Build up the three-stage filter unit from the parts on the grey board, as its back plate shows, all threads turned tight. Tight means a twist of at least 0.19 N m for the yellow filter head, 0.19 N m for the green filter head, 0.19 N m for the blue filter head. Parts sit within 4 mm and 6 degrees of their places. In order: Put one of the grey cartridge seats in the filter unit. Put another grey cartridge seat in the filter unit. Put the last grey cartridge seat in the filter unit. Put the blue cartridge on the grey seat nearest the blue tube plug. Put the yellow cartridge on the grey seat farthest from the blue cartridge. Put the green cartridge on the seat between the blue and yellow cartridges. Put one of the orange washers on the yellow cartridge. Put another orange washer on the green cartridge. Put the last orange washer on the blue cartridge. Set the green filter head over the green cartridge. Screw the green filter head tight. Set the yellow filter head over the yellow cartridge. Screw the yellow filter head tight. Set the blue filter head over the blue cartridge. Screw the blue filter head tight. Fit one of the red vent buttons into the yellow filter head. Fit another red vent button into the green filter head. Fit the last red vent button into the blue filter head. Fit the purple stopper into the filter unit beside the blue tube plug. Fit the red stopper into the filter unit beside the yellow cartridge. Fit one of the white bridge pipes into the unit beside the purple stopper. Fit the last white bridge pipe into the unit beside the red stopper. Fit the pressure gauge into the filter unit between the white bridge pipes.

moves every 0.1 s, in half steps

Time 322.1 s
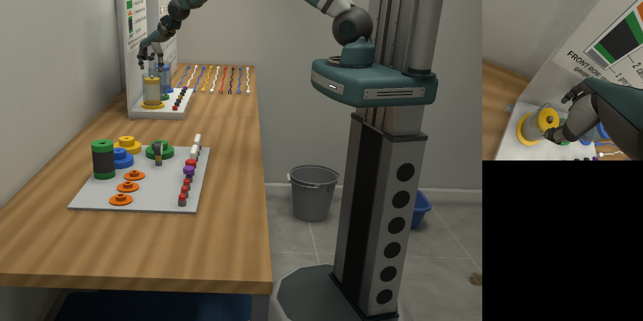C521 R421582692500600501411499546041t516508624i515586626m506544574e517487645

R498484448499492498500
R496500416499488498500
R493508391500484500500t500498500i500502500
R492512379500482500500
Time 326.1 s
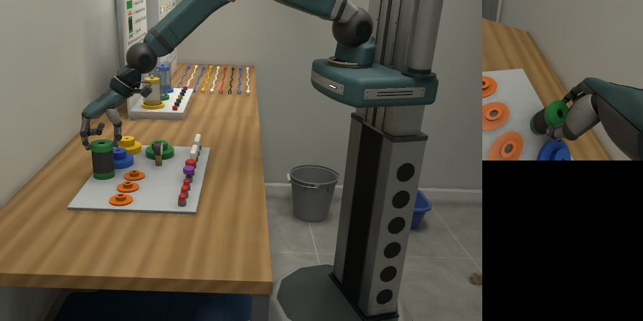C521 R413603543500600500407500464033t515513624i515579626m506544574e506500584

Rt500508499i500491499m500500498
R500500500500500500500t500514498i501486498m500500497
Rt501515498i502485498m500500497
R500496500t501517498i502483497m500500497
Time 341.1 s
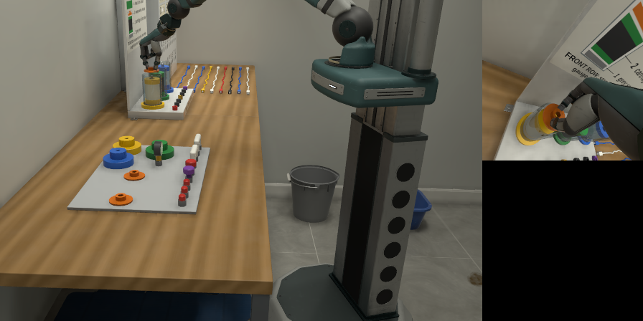C521 R421582693500600500412500547010t515528624i516562625m507545563e517487646

R500512500
R499526503500502500500
R499528503
R500522500t501510497i501491497
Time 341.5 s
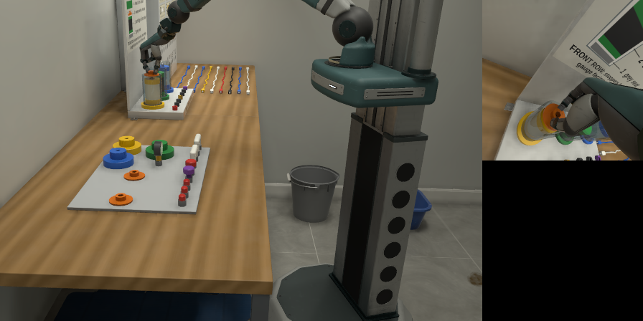C521 R421586693500600500412500548010t515528624i516562625m507545563e516489647

R500512500t500503499i500497499
Rt500499500i500501500
R500500500t500497500i500503500
Rt500495500i500505500
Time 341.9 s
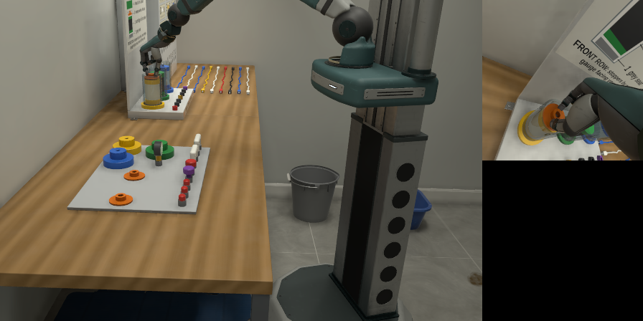C521 R421588693500600500412500548013t515526624i516564625m507545563e515490647

Rt500495500i500507500m500499505
Rt500498500i500505500m500498507
Rm500499509
Rt500501500
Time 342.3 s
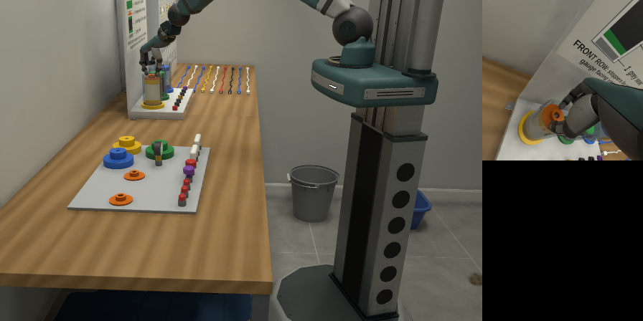C521 R421588693500600500412500548018t515523624i516568625m507543570e515490647

Ri499502500m500500502
Ri499503500m499500502
hold
Ri499503501
R500496500
R500478500i499504501
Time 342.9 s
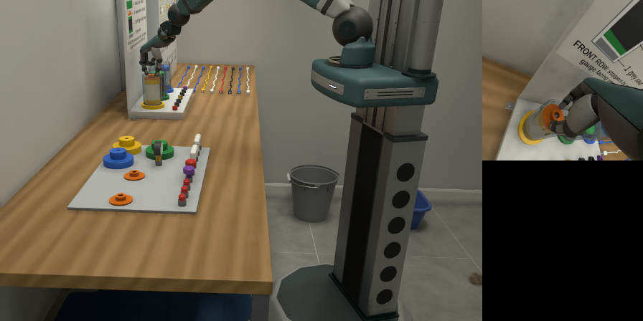C521 R421587693500600500412500547017t515523624i515569625m506543573e515490647

R499460496m500501501
R502462474500496500500i500500499
R503474447500492500500i501498499
R504492415500488500500
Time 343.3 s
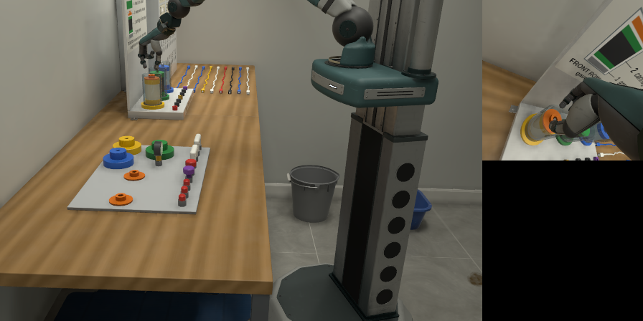C521 R421580687500600500411500545019t515523624i515571625m506544574e518484643

R505510387500484500500i500499500
R508518373500482500500
R507522369500480500500t500498500i500502500
R506522367499478498500i500502500
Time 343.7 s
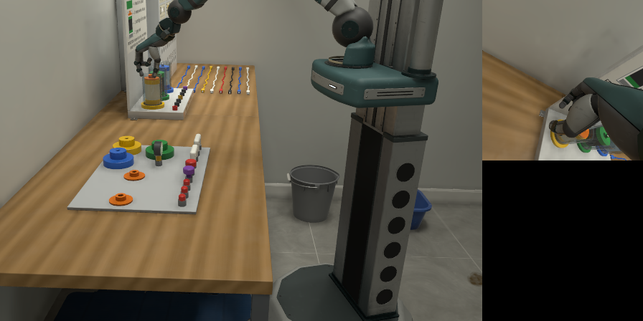C521 R423583662499600500405499532019t515523624i515571625m506544574e519478633

R505522366499478498500
R507524365500478500500
R506522367500478500500
R506522367500478500500
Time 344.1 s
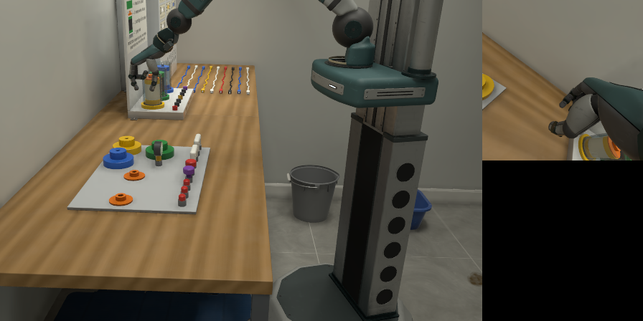C521 R424588633500600500401500516021t515521624i516572625m506544574e518476622

R508524366500476500500
R507524365499476498500
R507522365499476498500
R507522365500476500500
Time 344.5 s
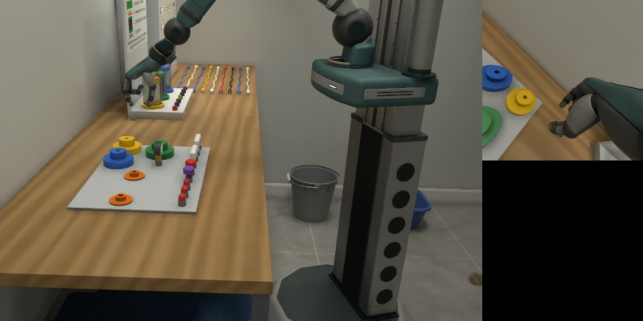C521 R426593605500600500400500497021t515521624i516572625m506544574e516477611

R507522365498476501500
R508522366498476501500
R509522365500476500500
R509522365500476500500
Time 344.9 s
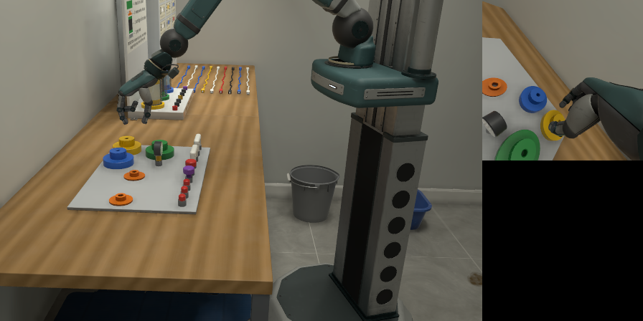C521 R427598576500600500402500479021t515521624i516572625m506544574e514481599

R508522366498478501500
R509524368498478501500
R509522365500478500500
R509522365500480500500
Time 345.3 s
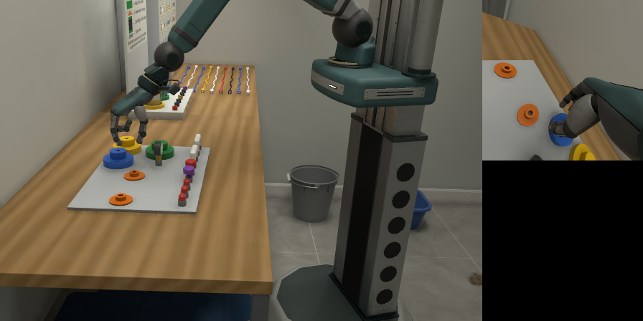C521 R429603548500600500407500462021t515521624i516572625m506544574e513489585

R509522368498480501500
R509522372498482501500
R508522381500482500500
R509522399500486500500
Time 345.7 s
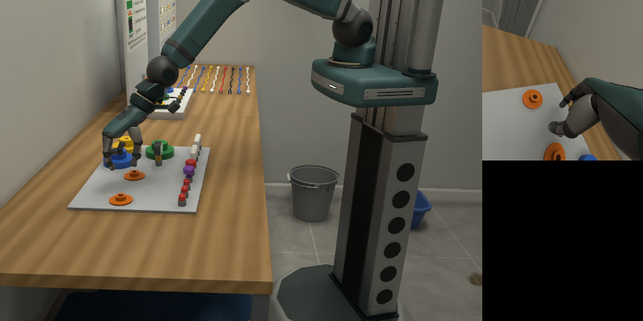C521 R430608520500600500414500449021t515521624i516572625m506544574e512500573

R506520421498490501500
R504520449498494501500
R502522472498496501500
R501514487
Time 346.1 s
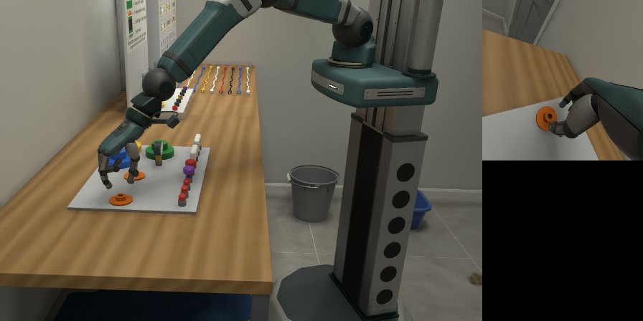C521 R431613508500600500417500444021t515521624i516572625m506544574e512508567

hold
hold
hold
R500510500
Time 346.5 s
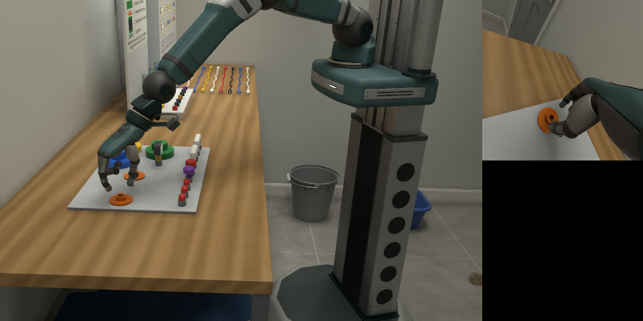C521 R431614508500600500417500444021t515521624i516572625m506544574e512509567

R501522502
R500526500
R498524501t500505500i500496500
R500518500
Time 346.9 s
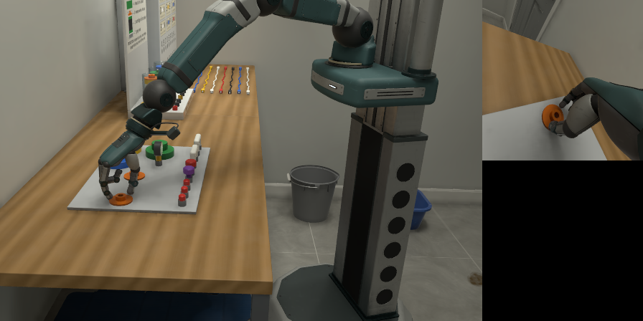C521 R431619508500600500417500444018t515524624i516570625m506544574e511512566

R500512500
R501508502t500504500i500496500
hold
Rt500503500i500496500
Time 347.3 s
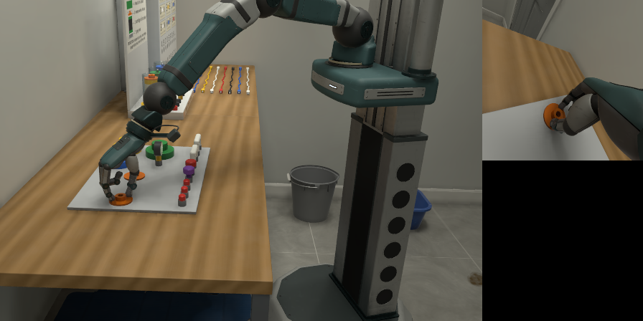C521 R431620508500600500417499444012t515528624i516567625m506544574e511513566

Rt500504500i500496500
R500502500i500496500
Rt499500500i500499500
Rt500505498i500495498m500500499
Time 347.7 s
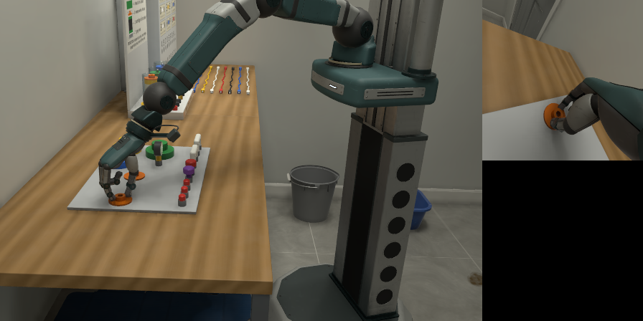C521 R431620508500600500417499444011t515528624i516565626m506544574e511513566

Rt501510497i501491497m500500497
R500500500t501513496i501488496
R500482500t501512497m500500497
R501456502502500499500m500500497
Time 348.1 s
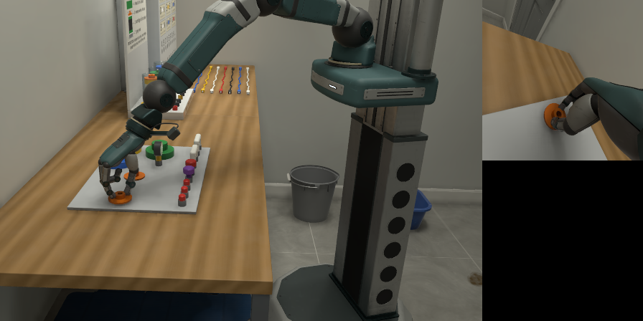C521 R431618508500600500417500444008t515530624i515564625m506544571e511512566

R508424504i502489497m500500497
R516398509m500500497
R526390516
R532394519500498500500m500500497
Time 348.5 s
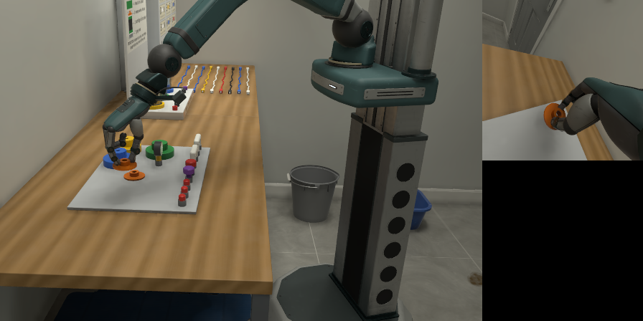C521 R436596510500600500417500444008t515530624i516564625m506544568e516496570

R531410517
R527428515m500500497
R520448511
R513466505m500500497
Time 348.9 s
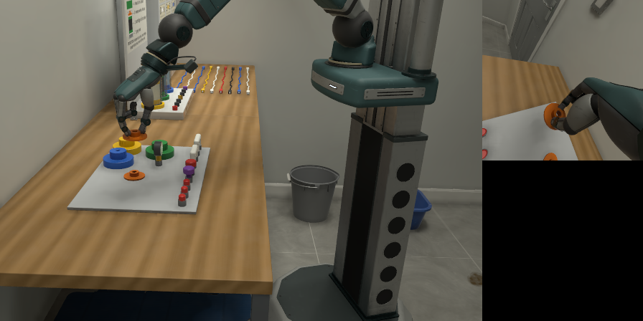C521 R441582513500600500418500443008t515530624i516564625m506544564e524482574

R507484503
hold
hold
B500500499
B496500493
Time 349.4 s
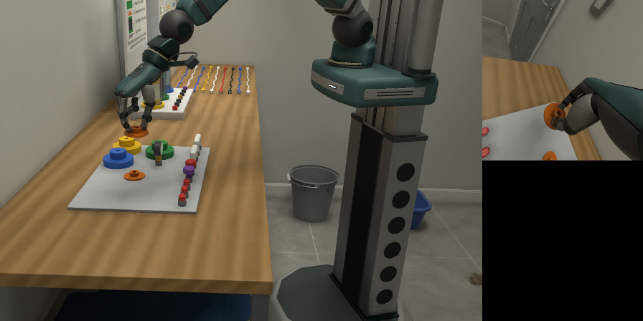C521 R441581514500600500417500444008t515530624i516564625m506544563e525481575

B490500481
B483501467
R501496504 B476501455
B470501446
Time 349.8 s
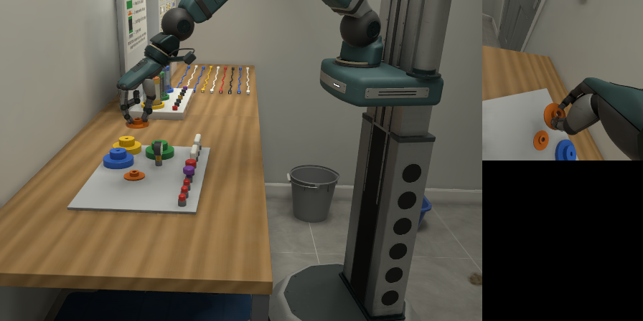C521 R439581533500600500412500453008t515530624i516564625m506544563e528481583

R501498502 B466502437
B463502429
R499500503 B460503427
R501500502500500500500 B460503427
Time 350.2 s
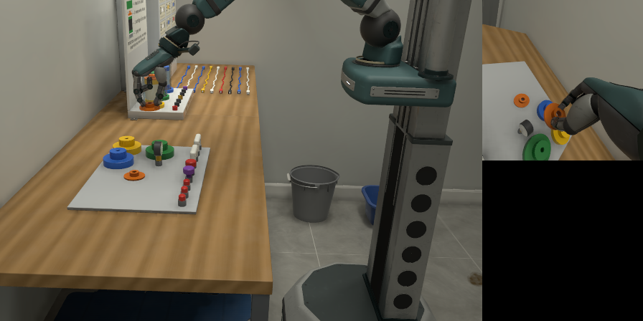C521 R441581571500600500404500473008t515530624i516564625m506544563e538481600

B461503428
B463502433
B466502439
R501500497 B472502447
